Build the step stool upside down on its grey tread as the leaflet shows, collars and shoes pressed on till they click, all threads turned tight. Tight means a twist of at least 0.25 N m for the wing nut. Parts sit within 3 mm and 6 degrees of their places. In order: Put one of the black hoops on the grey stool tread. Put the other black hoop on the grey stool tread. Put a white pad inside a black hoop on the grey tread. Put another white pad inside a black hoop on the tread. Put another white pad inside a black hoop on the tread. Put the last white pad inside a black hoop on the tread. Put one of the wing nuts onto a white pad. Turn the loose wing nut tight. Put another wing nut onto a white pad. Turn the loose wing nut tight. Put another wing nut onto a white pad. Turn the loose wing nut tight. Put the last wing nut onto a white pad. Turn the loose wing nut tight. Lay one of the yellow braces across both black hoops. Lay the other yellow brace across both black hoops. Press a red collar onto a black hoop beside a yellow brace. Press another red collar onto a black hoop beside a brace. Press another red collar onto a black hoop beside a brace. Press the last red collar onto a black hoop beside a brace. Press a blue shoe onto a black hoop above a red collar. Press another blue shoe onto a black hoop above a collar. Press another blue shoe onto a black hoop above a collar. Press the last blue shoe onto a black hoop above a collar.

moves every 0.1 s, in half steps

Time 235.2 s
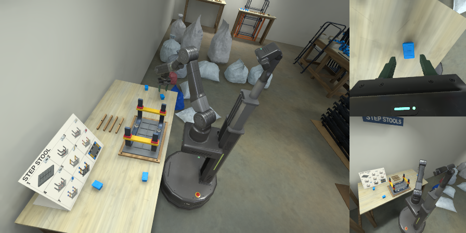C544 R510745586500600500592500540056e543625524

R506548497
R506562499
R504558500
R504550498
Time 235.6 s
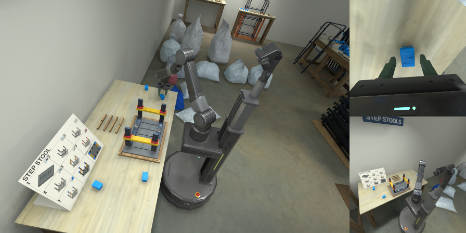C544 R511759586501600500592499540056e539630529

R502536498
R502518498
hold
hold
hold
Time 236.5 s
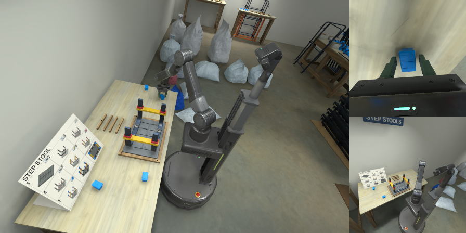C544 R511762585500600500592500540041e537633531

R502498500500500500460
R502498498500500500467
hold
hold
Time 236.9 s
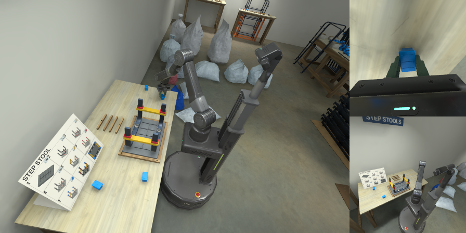C544 R512762585500600500592500540033e538633531

R500486498
R500464498
R500440482500496500500
R502422454500490500500
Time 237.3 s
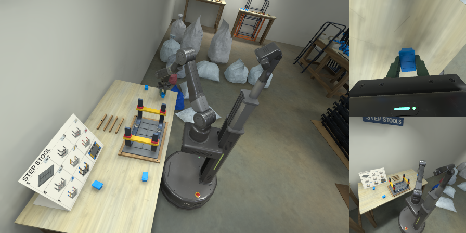C544 R511753583500600500591500542033e540628528

R501414430500482500500
R502416415500476500500
R502420411498472498500
R501424409498470498500
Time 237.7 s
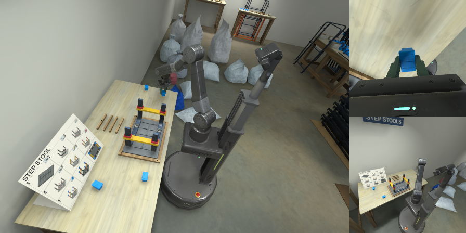C544 R511735565500600500581500558033e549615511

R499426408500466500500
R499426406500464500500
R501428403498462500500
R501430403498460500500
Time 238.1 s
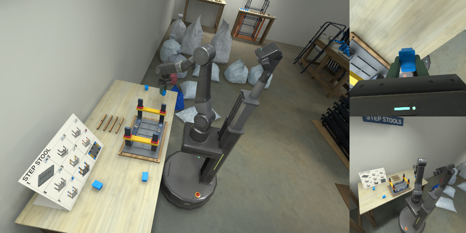C544 R511720544500600500562500578033e561606493

R501430403498460500500
R499430404498462500500
R499430404500462500500
R499432404500462500500
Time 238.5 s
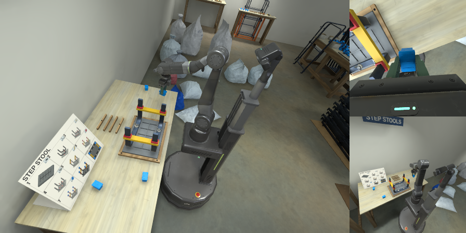C544 R511705524500600501537499593033e576602479

R501434401498466500500
R500436400498468498500
R499446404498472498500
R498458414498478500500
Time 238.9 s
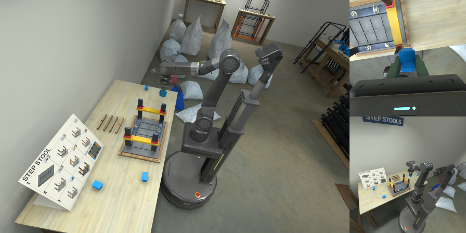C544 R511693505500600501517499598033e591601473

R498478436498486500500
R498504462498492500500
R496514484
R497508494
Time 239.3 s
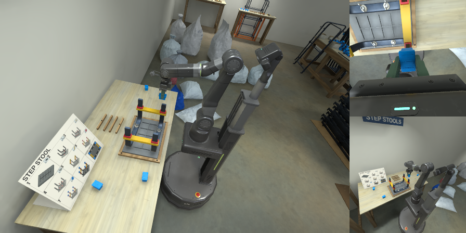C544 R511692496500600500510500599033e595601474

R500502498
hold
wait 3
R498502502
hold
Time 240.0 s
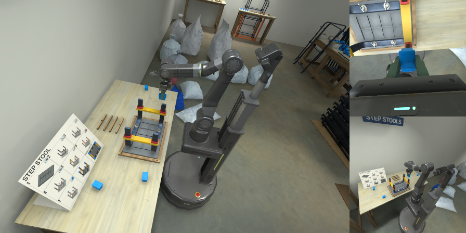C544 R511692495500600500510500599033e594601474

hold
hold
R514514499
R526530498
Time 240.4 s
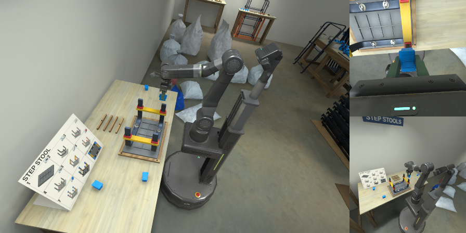C544 R513695496500600500510500599033e595601474

R524538498
R516538498500502500500
R506534497
R502530498
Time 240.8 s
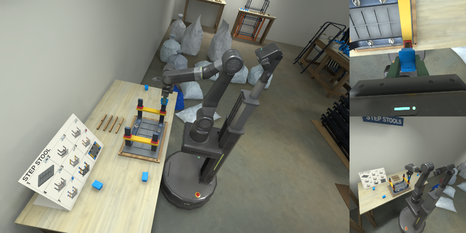C544 R515703495500600500511500599033e594601474

R500526500
R500522500
R500520500
R500520500
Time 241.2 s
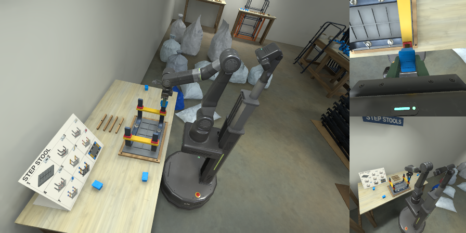C544 R515708495500600500511500599033e591601474

R500520500
R500520500
R500520500
R500528500
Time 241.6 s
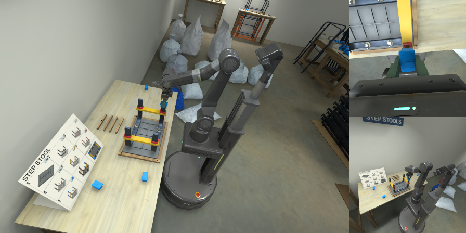C544 R515710495499600500511500599033e590601474

R500530500
hold
hold
R500512500
R500498500
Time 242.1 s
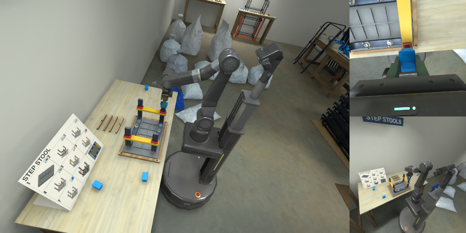C544 R516710495500600500511500599033e590601474

R500496500
hold
R500494500
hold
R500494500500500500523
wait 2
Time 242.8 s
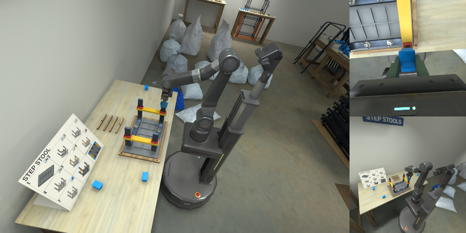C544 R515710495500600500511500599033e590601474

hold
hold
hold
R500498500
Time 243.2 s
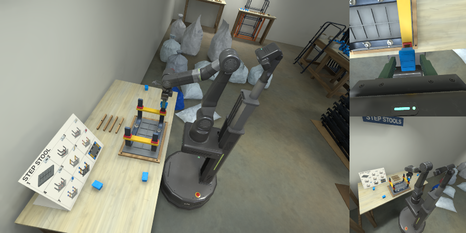C544 R515709495500600500511500599056e591601474

R500478500
R499452494
R497432468500508500500
R492428436500516498500
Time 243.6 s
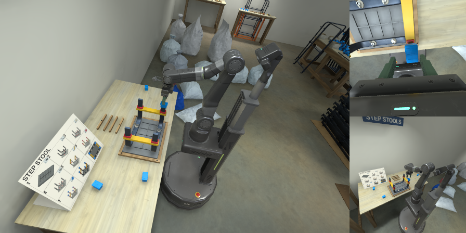C544 R515698491500600500515500599056e596601474

R487446409500524498500
R485470389500530500500
R484490379500536500500
R482498377498542500500
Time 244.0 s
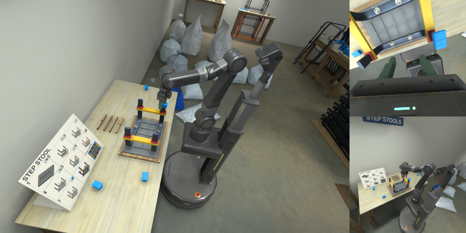C544 R512691467500600501538499593056e598601477

R482506377498544500500
R484510379498546500500
R482512379498550500500
R482516379498550500500
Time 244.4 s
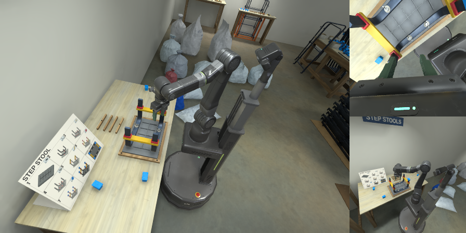C544 R508693441500600501568500573056e589601474

R482522377498550500500
R484526379498550500500
R485534383498548500500
R485544385498546500500
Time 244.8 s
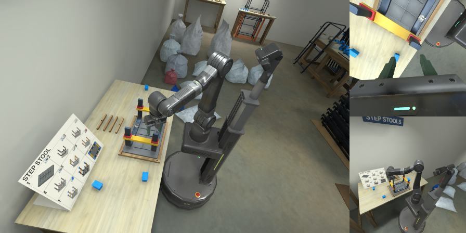C544 R504699415500600501589500545056e576602463

R484556391498542500500
R486566399498538500500
R487580409498534500500
R488592421498530500500
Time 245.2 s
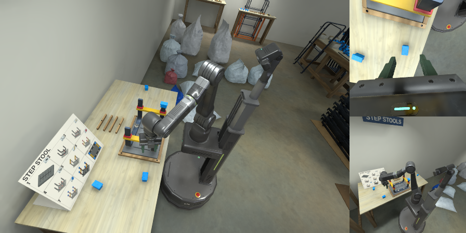C544 R501714393500600501598500519056e564607445

R492604436498524500500
R493610452498520500500
R497604470498516500500
R499592486500510500500
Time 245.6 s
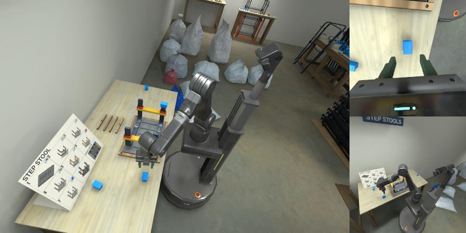C544 R500734384501600500600499506056e555616430

R500568496500506502500
R500544500498504502500
R502520502498502500500
hold
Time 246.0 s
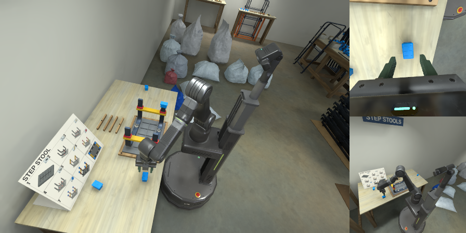C544 R500745383500600500600500503056e551620424

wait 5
R502498502
hold
hold
hold
R502524502
R502548500
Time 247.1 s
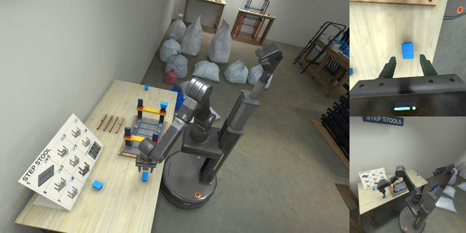C544 R500747383500600500600500503056e550621423

R500562498
R500560498
R502550500
R502536502
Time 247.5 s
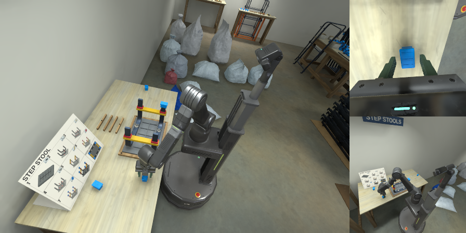C544 R500760383500600500600500503056e546628417

R502520502
hold
R500498502
hold
R500498502500500500460
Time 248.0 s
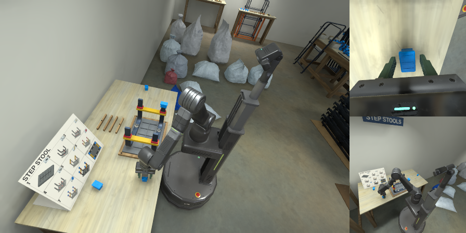C544 R500762383500600500600500503056e545629416

R502498502500500500460
R502498502500500500460
hold
R500498500500500500460
R500500500500500500466
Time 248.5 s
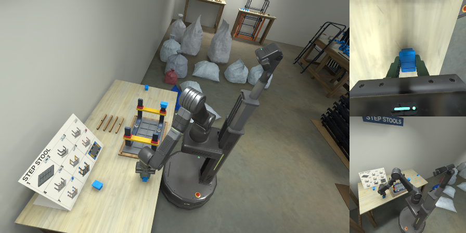C544 R500762383500600500600500503033e545629416

R500496502
R502478502
R502452502500498500500
R501420506500488500500
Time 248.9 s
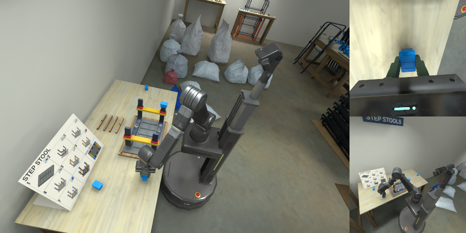C544 R500757383500600500600500503033e546626418

R501398510500478500500
R502388520500468500500
R503388528500460500500
R504390540500452500500
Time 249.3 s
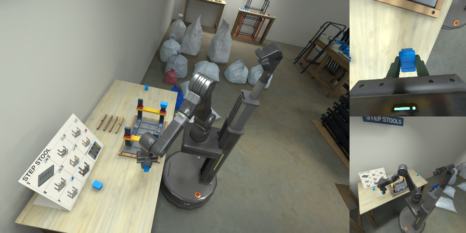C544 R501734387500600500597500526033e555615431

R505394548500446500500
R506400558500438500500
R506406564500432500500
R507412570502430500500
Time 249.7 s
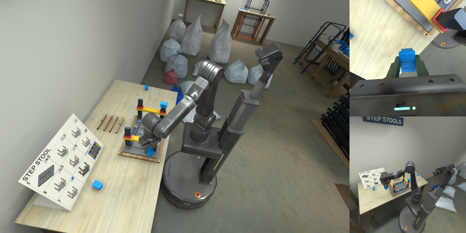C544 R502712398500600499575501566033e565607447

R505418576502428500500
R506422580500428500500
R506426582500432500500
R508440580502444500500
